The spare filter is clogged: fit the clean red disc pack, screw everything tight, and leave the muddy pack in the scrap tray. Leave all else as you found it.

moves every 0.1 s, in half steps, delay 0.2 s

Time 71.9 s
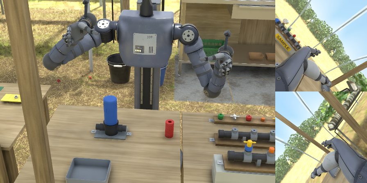C529 R447621590547503412412500453096t515488623i521606624m504606625r487607622l472604602e395680657 L581649585417494445445505583096t515512623i521394624m504394625r487393622l472396602e606727669

hold
B505500502
B518500507
B534500513
B544501517
B545501518
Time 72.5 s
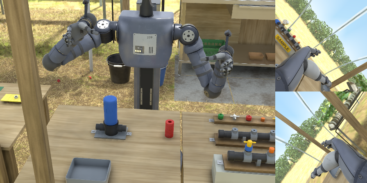C529 R448620589548503412412500452096t515488623i521606624m504606625r487607622l472604602e395680653 L582649584417493444444506583096t515512623i521394624m504394625r487393622l472396602e606727666

B537501514
B522500507
hold
hold
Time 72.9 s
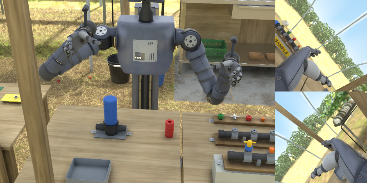C529 R453622562553504415415500447096t515488623i521606624m504606625r487607622l472604602e397680629 L587650565420494440440505580096t515512623i521394624m504394625r487393622l472396602e606727653

hold
hold
hold
hold
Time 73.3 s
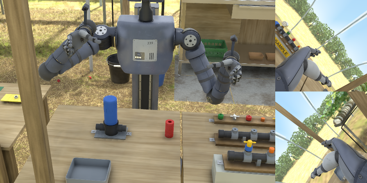C529 R453621565553503415415500447096t515488623i521606624m504606625r487607622l472604602e397680627 L587649567420494440440505580096t515512623i521394624m504394625r487393622l472396602e606727651

hold
hold
hold
hold
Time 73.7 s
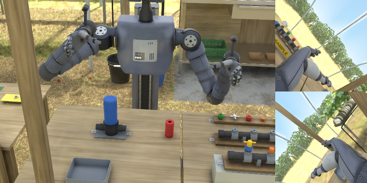C529 R453621564553503415415500447096t515488623i521606624m504606625r487607622l472604602e397680627 L587649567420494440440505580096t515512623i521394624m504394625r487393622l472396602e606727651

hold
Ri501500500r500492501l500499501
Ri502500500m501500500r500462496l502480507
Rm502500500r502437471l505448499
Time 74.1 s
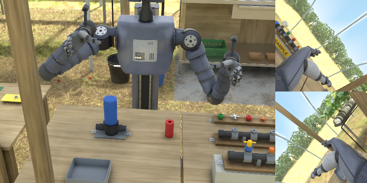C529 R453621564553503415415500447096t515488623i521606624m504606625r487607622l472604602e397680627 L587649566420494440440505580096t515512623i521394624m504394625r487393622l472396602e606727651

Ri502500500m502500500r502445450l507437472
Rr502471451l505457452
Rr501494471
Rl500500480
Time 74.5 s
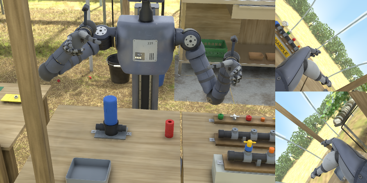C529 R453621564553503415415500447096t515488623i523605624m506606625r489541585l478544591e397680627 L587649566420494440440505580096t515512623i521394624m504394625r487393622l472396602e606727651

Rr501501497
Rl501500498
Rr500501499 Li501500500r500508501l500501501
Li502500500m501500500r500538496l502520507
Lm502500500r502563471l505552499
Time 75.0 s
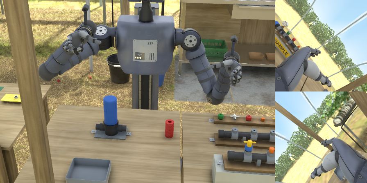C529 R453621564553503415415500447096t515488623i524605624m506606625r490540567l479539560e397680627 L587649566420494440440505580096t515512623i521394624m504394625r487393622l472396602e606727651

Li502500500r502555450l507563472
Lr502529451l505543452
Lr501506471
Ll500500480
